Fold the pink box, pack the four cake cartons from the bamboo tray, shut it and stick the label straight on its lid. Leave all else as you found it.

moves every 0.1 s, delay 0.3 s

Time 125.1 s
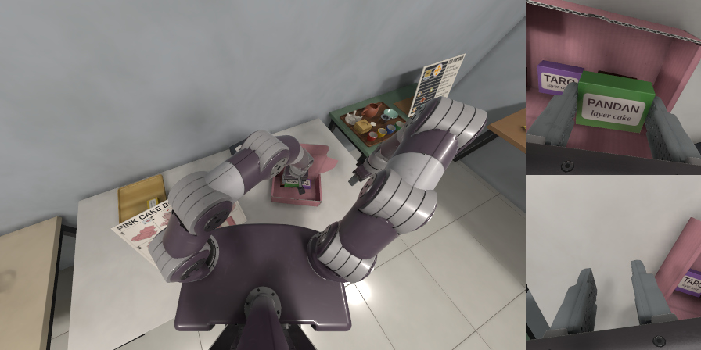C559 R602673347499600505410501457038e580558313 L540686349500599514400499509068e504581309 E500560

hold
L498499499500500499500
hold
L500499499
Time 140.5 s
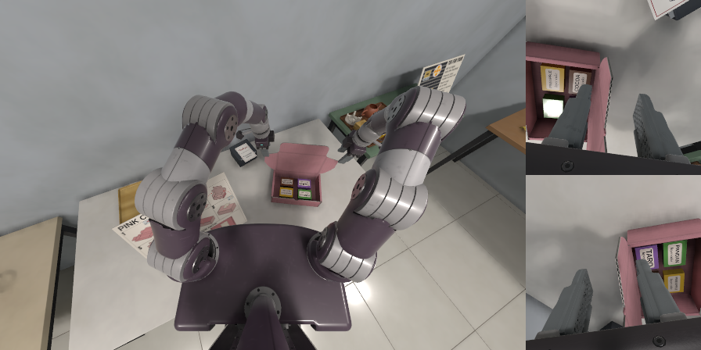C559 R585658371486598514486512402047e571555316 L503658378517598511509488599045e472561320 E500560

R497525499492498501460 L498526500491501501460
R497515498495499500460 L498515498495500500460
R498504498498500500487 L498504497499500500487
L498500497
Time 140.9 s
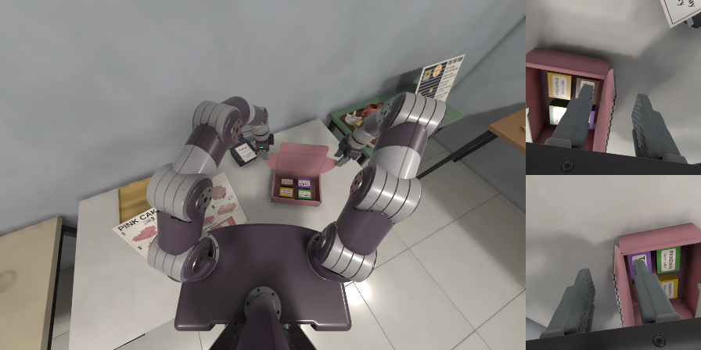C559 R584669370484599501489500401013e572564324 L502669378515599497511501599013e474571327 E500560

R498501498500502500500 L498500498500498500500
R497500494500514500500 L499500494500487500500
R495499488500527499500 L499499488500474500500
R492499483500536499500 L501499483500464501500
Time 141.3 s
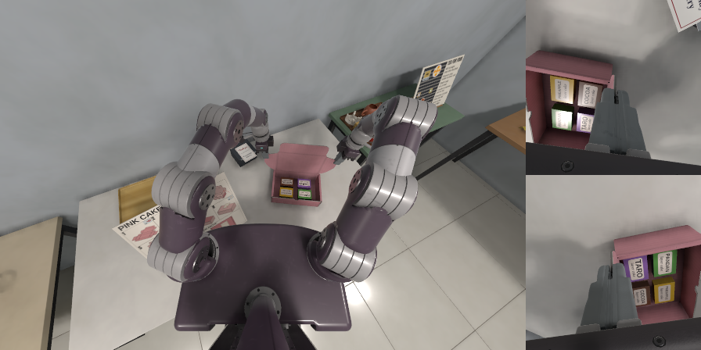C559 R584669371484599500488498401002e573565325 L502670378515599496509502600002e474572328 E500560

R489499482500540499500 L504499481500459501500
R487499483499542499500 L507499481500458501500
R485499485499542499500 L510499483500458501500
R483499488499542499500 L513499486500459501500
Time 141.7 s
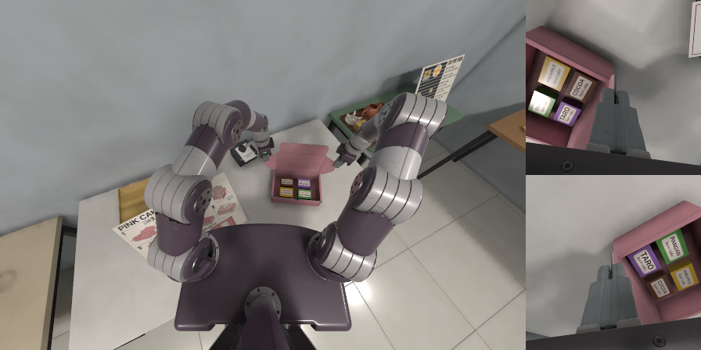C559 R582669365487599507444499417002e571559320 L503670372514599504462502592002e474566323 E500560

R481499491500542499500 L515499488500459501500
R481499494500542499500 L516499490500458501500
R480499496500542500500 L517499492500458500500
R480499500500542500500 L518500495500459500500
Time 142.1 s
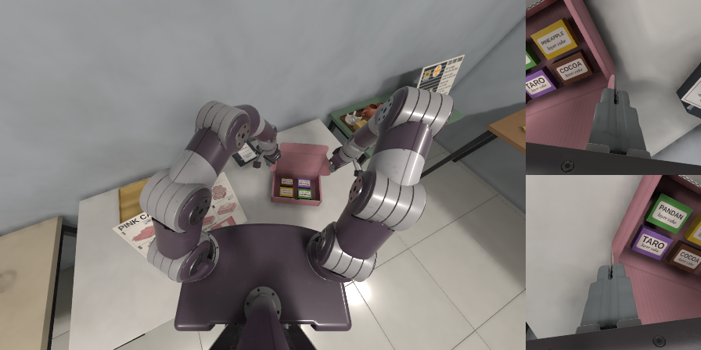C559 R575669360495599513406500466002e565554317 L509670366507599512415500553002e480563317 E500560

R482499502500540499500 L517500498500461501500
R485499504500535499500 L514500500500466501500
R488499504501528500500 L510500501500472500500
R494499502501517500500 L505500500500483500500
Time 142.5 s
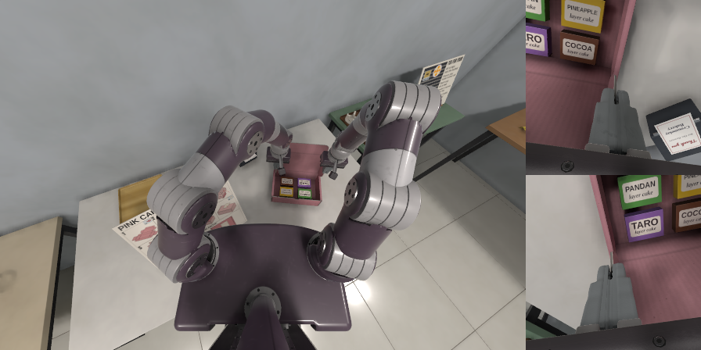C559 R567669360504599513403501525002e557552318 L516670364499599513400499495002e487565315 E500560

R499499499500504500500 L499500499500496500500
R508499496500484500500 L490500498500516500500
R516499494500467501500 L481499497500534499500
R520499495500459501500 L477500499500542499500
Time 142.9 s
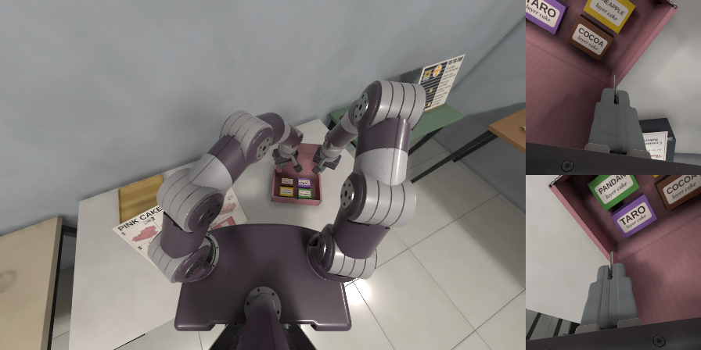C559 R564669361507599512412501548002e554553319 L520670364495599513404499472002e490568315 E500560

R521499497500457500500 L477499502500543500500
R521500501501456500500 L478500506500543500500
R519500503501459500500 L481500508500540500500
R513500502500474500500 L487499506500526500500
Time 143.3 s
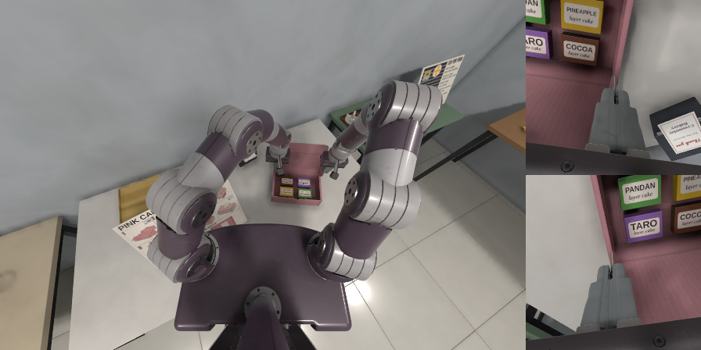C559 R571669359498599513400499492002e562553318 L512670364505599513404501529002e483563316 E500560

R505499500500489500528 L493499503500511501500
R501497499500496499500
R501491499500498499519
R501472500501497500500 L499499498500500500500
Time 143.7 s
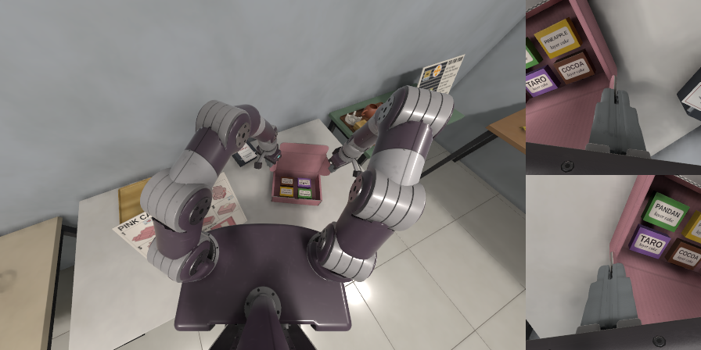C559 R577669360492599512412498453009e567555317 L507670367510599510423501564002e478563318 E500560

R501453501502494499484
R499444503505492495500
R495445506507491492488
R485454509508491493500
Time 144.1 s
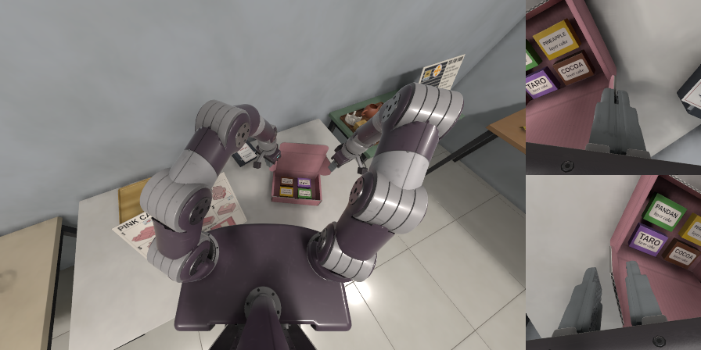C559 R578658361492599513415500448012e565549312 L507670367510599510424501564002e478563318 E500560

R473465511508492495500
R460481513505493499500 L499499500
R449493514502493503500
R444499514501493505500
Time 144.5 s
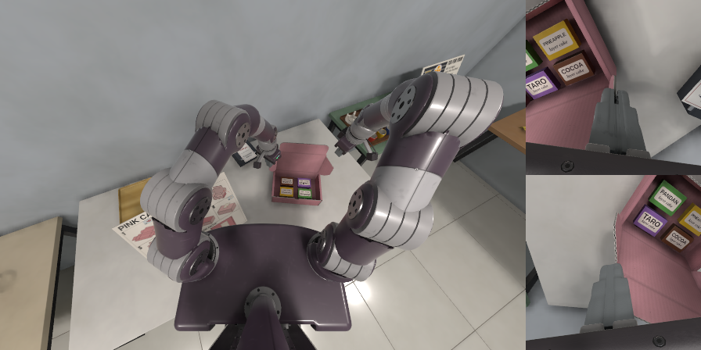C559 R572639365500597524422515439000e556538300 L507670367510599510424501564002e478563318 E500560

R443500514501493506500
R442500513502493506500
R446500512502494506500
R466500507501496504500
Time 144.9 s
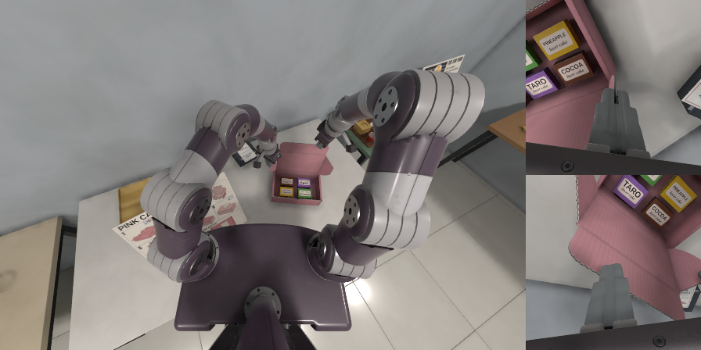C559 R549638371493597525428512431000e549539302 L507670367510599510424501565002e478563318 E500560

R487499502
hold
hold
hold
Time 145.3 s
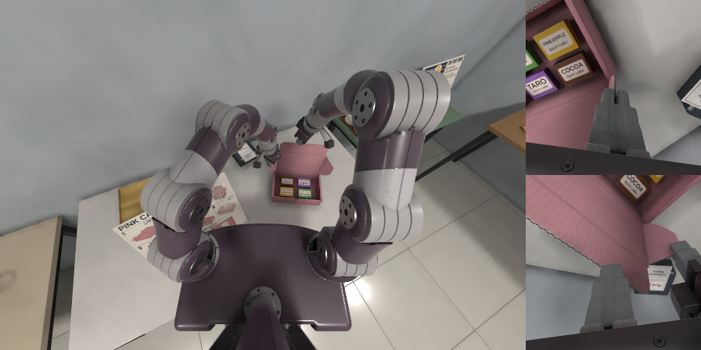C559 R535638374487596526432510427000e544540304 L507670367510599510424501565002e479563318 E500560

hold
R497503504500499500500
R496507509500498500500
R497512506500498500500
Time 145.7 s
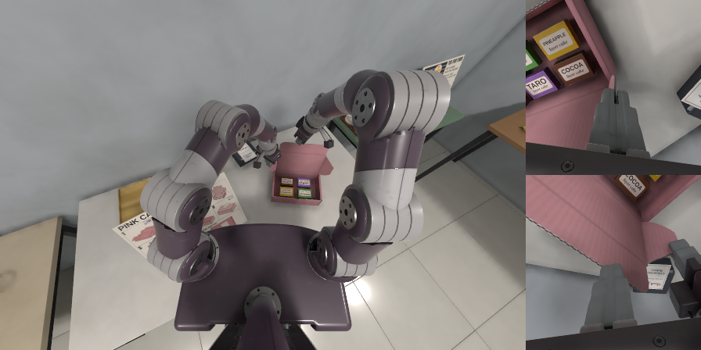C559 R535638374486596526432510427000e544540304 L507670367510599510424501564002e478563318 E500560

R499515501
R499510494
R499507486
R498509481498500500500
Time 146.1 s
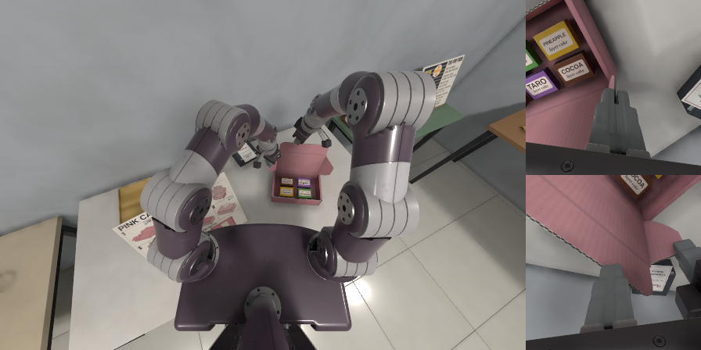C559 R534642377485595526434510426000e544543309 L507670367510599510424501565002e478563318 E500560

R498513477497500501500
R498517477496499501500
R498521478
R499526481496500500500
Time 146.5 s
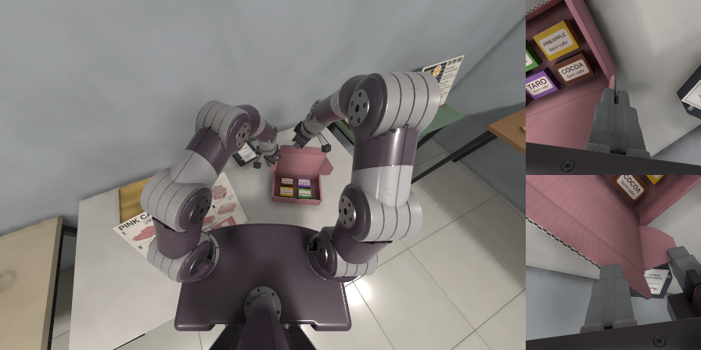C559 R533643371485595526434510426000e544541306 L507670367510599510424501565002e479563319 E500560

R499530485496500500500
R498529491
R498526495498500500500
R499521499
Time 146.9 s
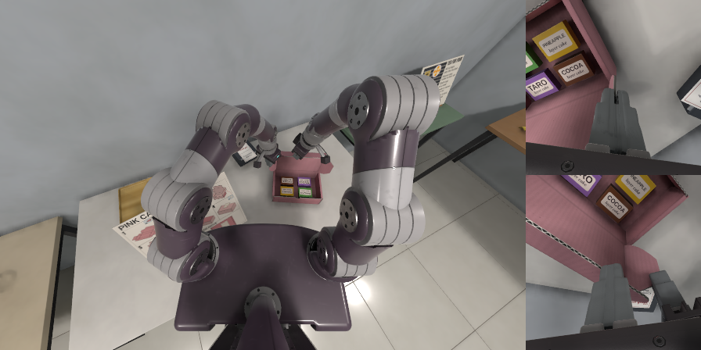C559 R533652363485597521434506425000e544543308 L507670367510599510423501564002e478563319 E500560

R500514501499499500510
R505491503499497500507
R513470504499495499506 L500500499500500500523
R528467504499490496500
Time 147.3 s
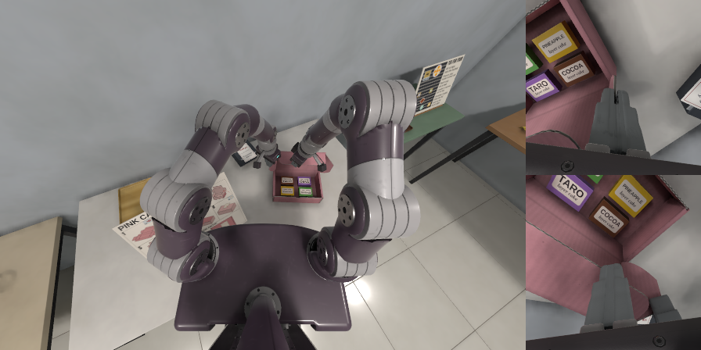C559 R533662362485597518435504424009e543548312 L507670367510599510423501564002e478563318 E500560

R543474503500485493519 L499497498500501500519
R550480503501483492500 L497485497501504500500
R551483503501483492512 L495476496503509500505
R551488504502484495500 L492481501505520501500
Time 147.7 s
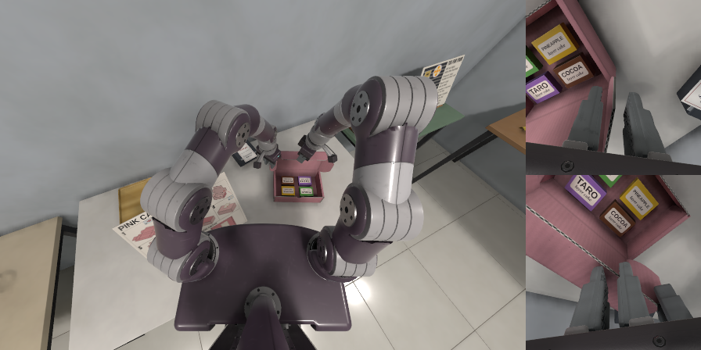C559 R544650364487598516447507416026e548543308 L507669367510599510424501565037e478563318 E500560

R550496505503485498512e513501501 L490492508506529501505e490499497
R550505508504487500500e528510509 L490498511507532501500
R548512509505488502505 L490498512508533500505
R540522506505489503500 L490498512508534500500
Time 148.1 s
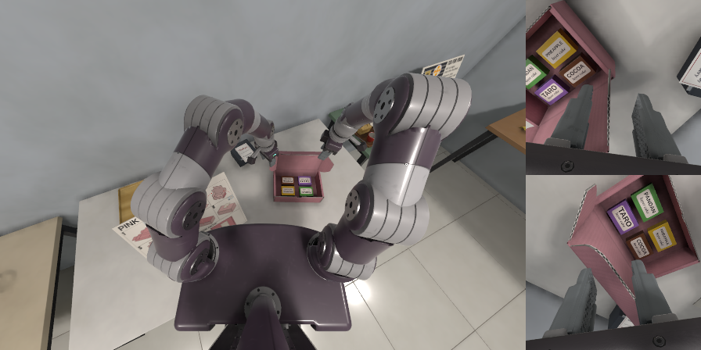C559 R566645367490598516469513406050e557543307 L504662368513598513444496583047e474558315 E500560

R530532501504490502500 L490500510508533501500
R521541498503491501500 L492510508507527501500
R513544496502492501500 L494519505505519500500
R507529496501495500500 L496515502502510500500
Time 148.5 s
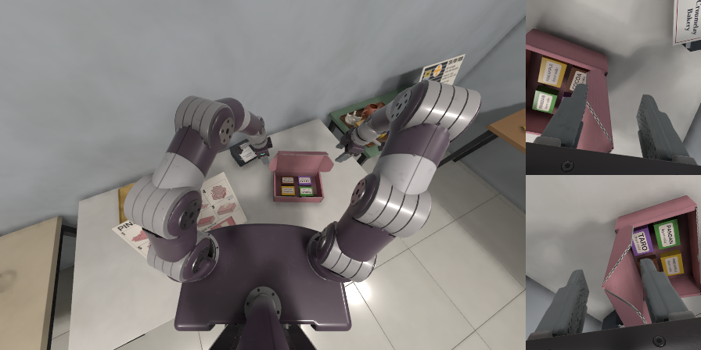C559 R583655369483596520484517403055e570551313 L500662373519597516490485598052e470559316 E500560

L497505500501504500503
R499500498 L498499499
hold
hold
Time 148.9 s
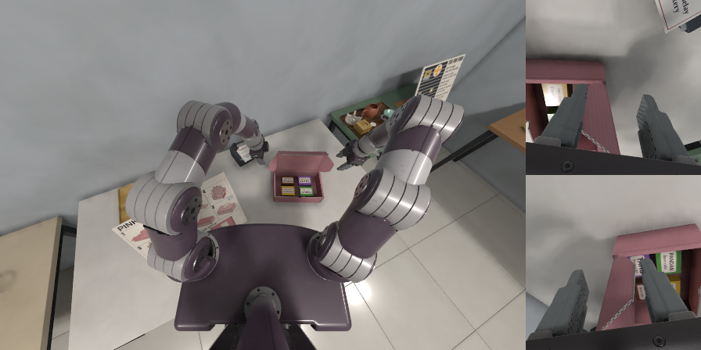C559 R587667368480596520492519402055e575560317 L498668374522596517508481598055e469563318 E500560

R500499500
hold
hold
hold
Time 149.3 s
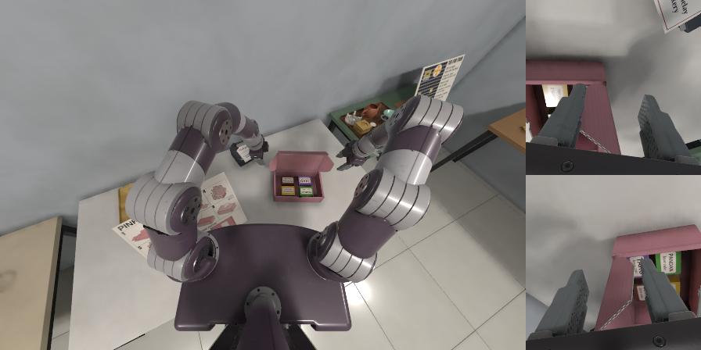C559 R587667369481596520492519402055e575560317 L498668375522596517508481598055e469563319 E500560

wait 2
R501504511502497496500 L501504498502495504500
R502509522504495492500 L504509497504492508500
R496507516502497490500 L509507497503493510500
R489501505501500490500 L513501498502496509500
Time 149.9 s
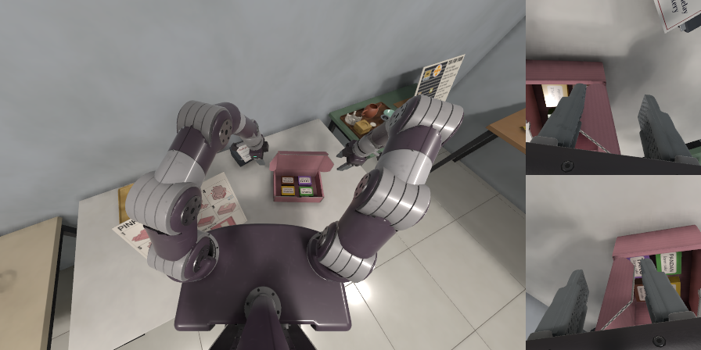C559 R587667369481596520492519402055e575561318 L498668375521596518508480598055e470563319 E500560

R481498495501501496500 L513499495501499504500
R477498489500499504500 L514499492500501496500
R478501491500495513500 L516501492499505486500
R479502496500491520500 L518502496498509480500
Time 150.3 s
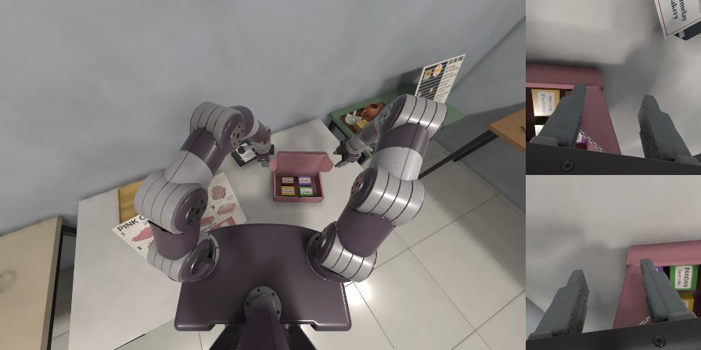C559 R584670374493597523498522403055e569560320 L503670374507597522502477597055e477564317 E500560

R478503499499485521500 L520502499498515479500
R478503499499480517500 L521502499499520482500
R483504494501478508500 L515503494501522491500
R489506488503479500500 L509506488503521499500
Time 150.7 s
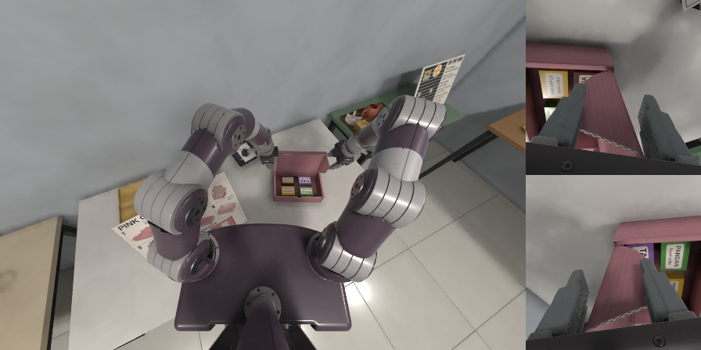C559 R575671372471594520503522403055e573565322 L511671372528594518507479597055e474567319 E500560

R494510483503487498500 L504510483503514502500
R497513481503496499500 L501514481503505501500
R499518482503500500500 L499519481502501500500
R500522483502500500500 L497524481502500500500
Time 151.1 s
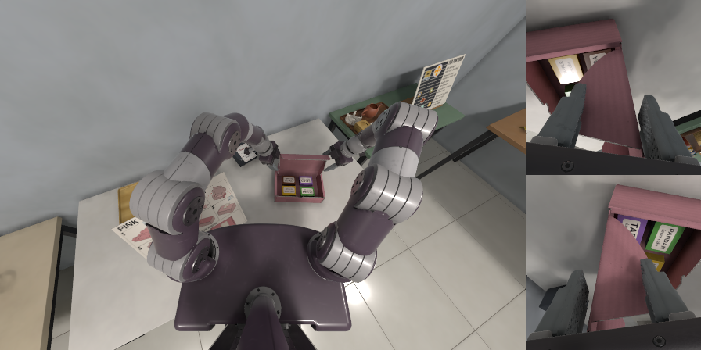C559 R569674369459590510531524408055e574568323 L517674368541591509534476591055e473572318 E500560

R501524486502500500500 L495526485502500500500
R502524489502500499500 L494525489502500500500
R504520492 L493521493
R505516495 L492517496
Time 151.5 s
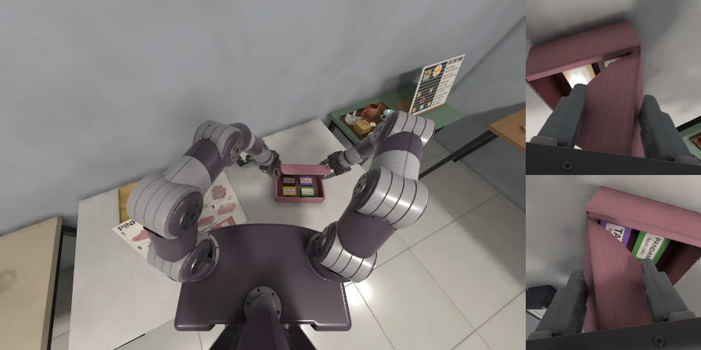C559 R569682362458590513533528410056e574577317 L516682362541590512536472589056e473577316 E500560

R504509498500501500500 L494509499
hold
L498500499
R498500498
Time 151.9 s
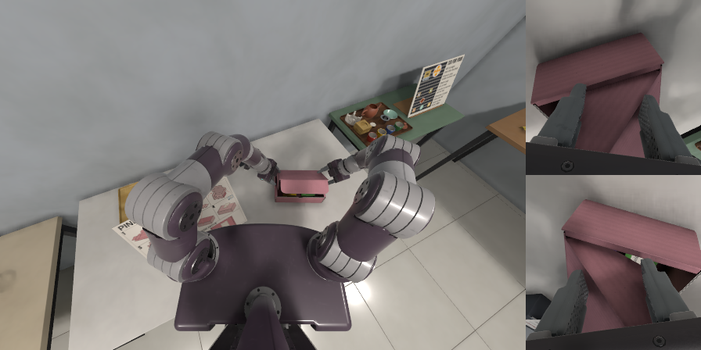C559 R572690360459590514533529410056e574585314 L514690359542590513536471588056e473582316 E500560

hold
Re497504497 Le501500502
hold
R504489497500501500500
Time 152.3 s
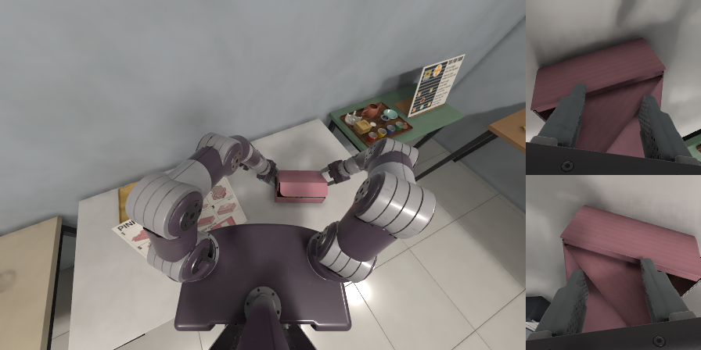C559 R572690360459590515532530410056e574585313 L513691359541590513536471589055e472582315 E500560

R515469494500503501500
R518453494500506502500
R510445495500508502500
R495453495499510497511
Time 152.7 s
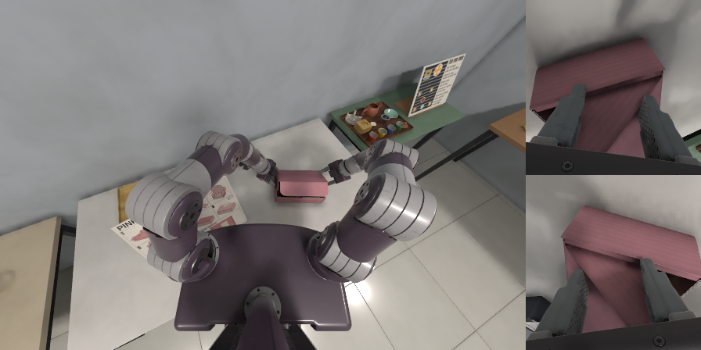C559 R574686359459590515531530410055e574581310 L513690359541590513536471589056e473581315 E500560

R476471491498512489500
R461487487496514482525
R453496484495515478500
R456499484497513478539
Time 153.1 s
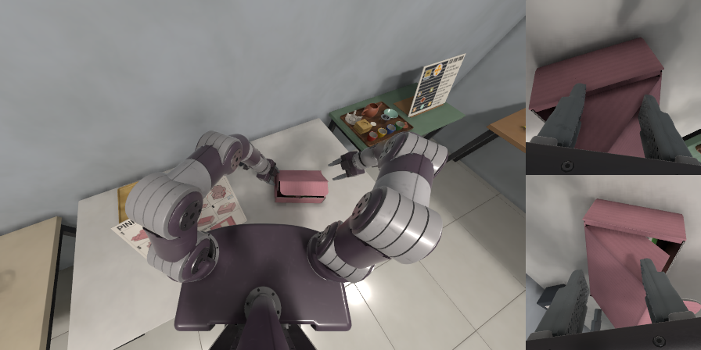C559 R575667357464591520519529406055e566566301 L513690360541590513536471589056e472581316 E500560

R464499487498509483500
R469499490498508488500
R472500490498508489500
R482500493499506491500
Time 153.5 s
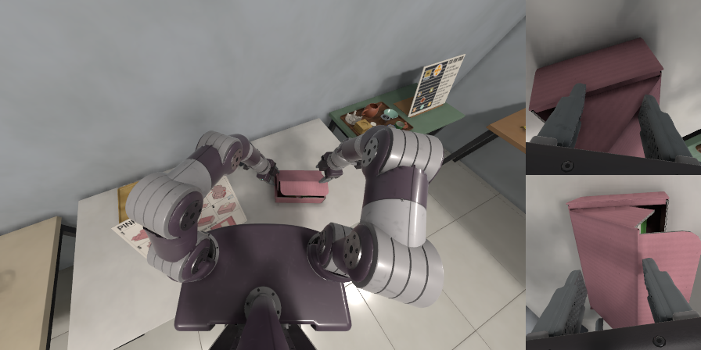C559 R558665351498598520508520402090e550555295 L514690360541590513536471589056e473581316 E500560

R493499497
hold
hold
hold
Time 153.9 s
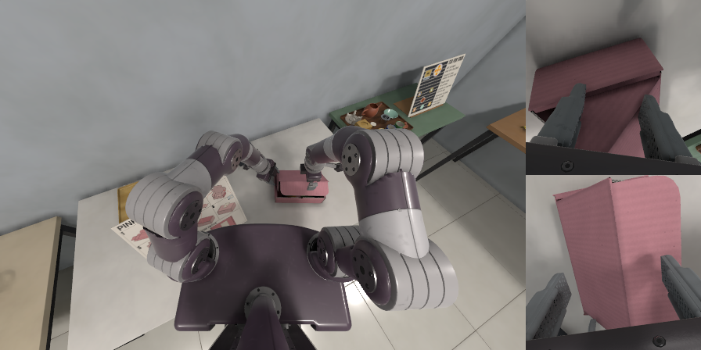C559 R548665348514597518501518402094e543556293 L514690360541590513536471589056e473581316 E500560

hold
hold
R500500499
hold
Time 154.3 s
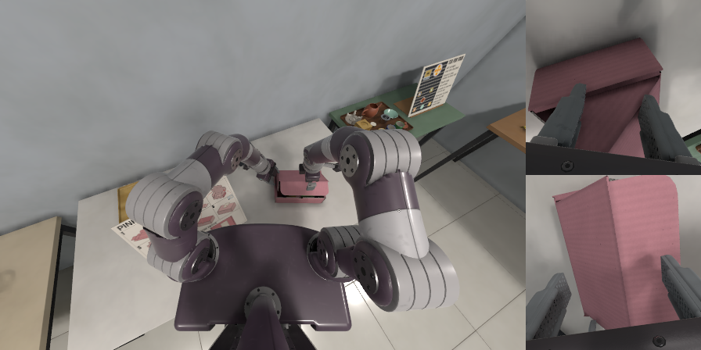C559 R548665348514598517501517402094e543556294 L514690360541590513536471589055e473581316 E500560

hold
R499509497
R498519495500499500500e498508512
R498520495
R499517495 L499499501499499500490
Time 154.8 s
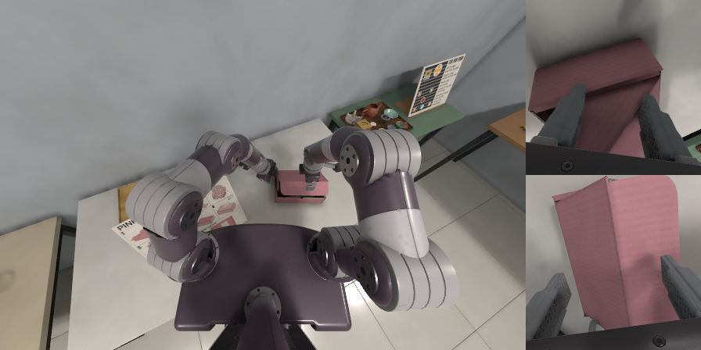C559 R548666348514598517501518402094e543557294 L514690360541590513536471589056e473581316 E500560

R499517495 L495495508497493501500
R499516497 L491491518494486502485
R499510499 L495491533491485504500
L503494542490487506487
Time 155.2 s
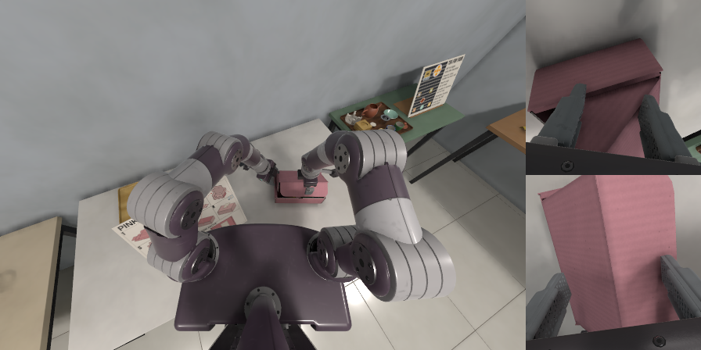C559 R548675346514598517501517401094e543562298 L513690360541590512534472590045e473581317 E500560

L517502535491489503500
L533508522493490499489
L545512512495490495500
L549515507496491494494
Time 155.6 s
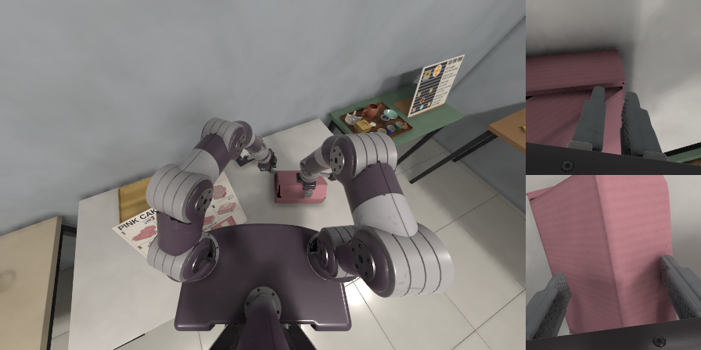C559 R547679346514598517502517401094e543564299 L513688375533594508517486598019e477582329 E500560

L540524503497493494500
R500500499 L528529499498495495500
L514521493500497497500
L505508488
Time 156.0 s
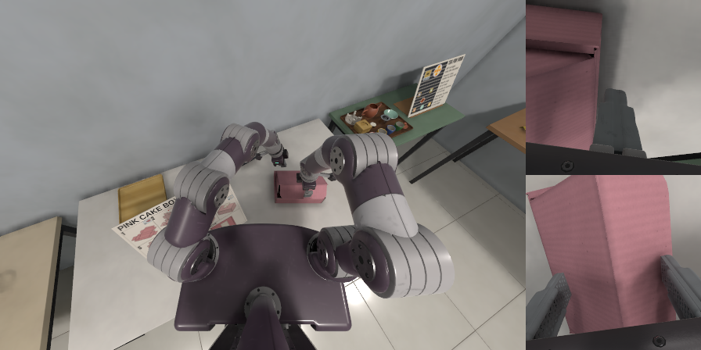C559 R547679346514598517501517402094e542564299 L531694380537593504503494600000e486597332 E500560

R499503501 L501500491
R499506504
R499509507
R500509509501500500496
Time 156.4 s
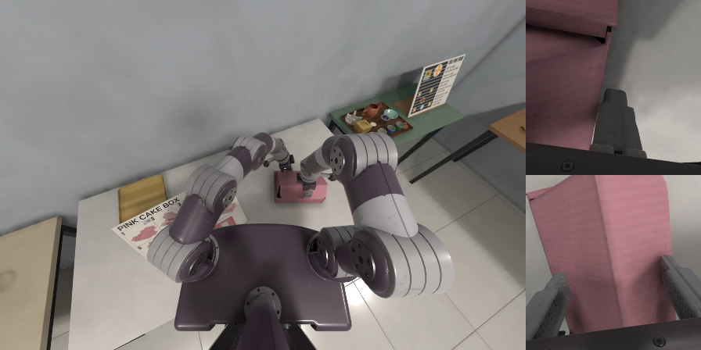C559 R547679345514598517501517401094e542564300 L536702377540592505499495600000e488601331 E500560

R500509509
R500507508503500500489
R499506505
R499505503503500500495
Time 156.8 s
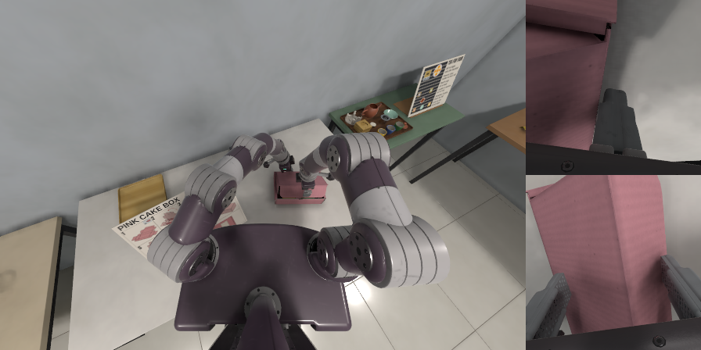C559 R548683349514598517502517401090e542568304 L536702377540591505499495600000e488601331 E500560

R499508500
R500511498502500500500
R500511497
R500509496500500500503 L498497499500500500510
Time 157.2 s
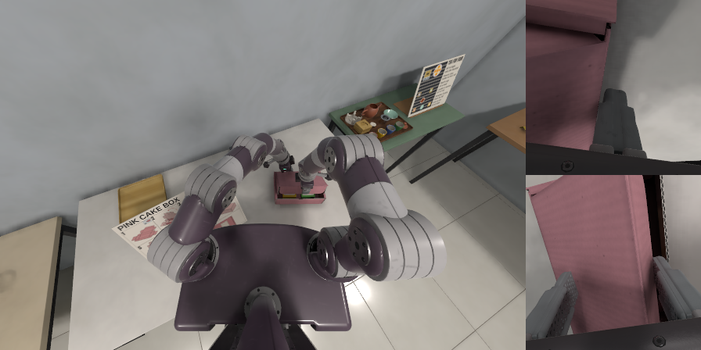C559 R547686351514597519502519402079e542571304 L536702377540591505499495600000e488601331 E500560

R500508492494501500500 L489482502500500501508
R501506489488502500500 L477467505500500502513
R501507490486502499500 L466464502500499504500
R501510491485502499500 L458469493501499506508
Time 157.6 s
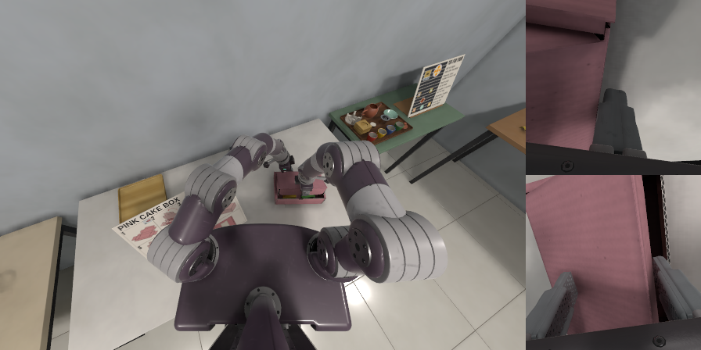C559 R547690350513597520502520402083e542573305 L536701377540592505499495600009e487598331 E500560

R500512493485502500500 L451478485501500508500
R500515495485502500500 L447485481501500509509
R501513496 L446490480501500510500
R501507496 L446488485503500511500
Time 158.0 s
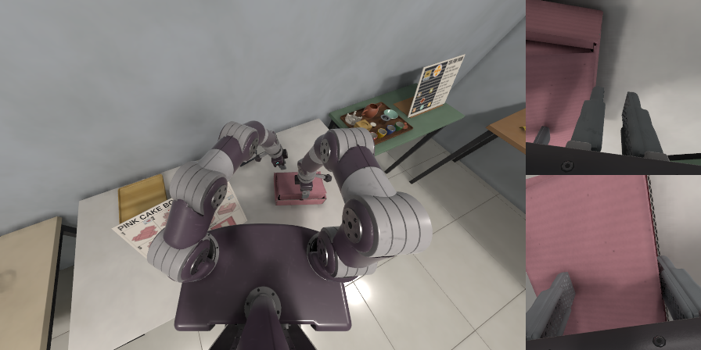C559 R548692348513599503499503400086e542574316 L521687376534594507499494600021e479582329 E500560

R501493495495500499500 L453477509510499512500
R502477496499502499504 L464466534519499512500
R506480492500512500500 L484466551525499506500
R511492489500523500500 L502471560529500499500
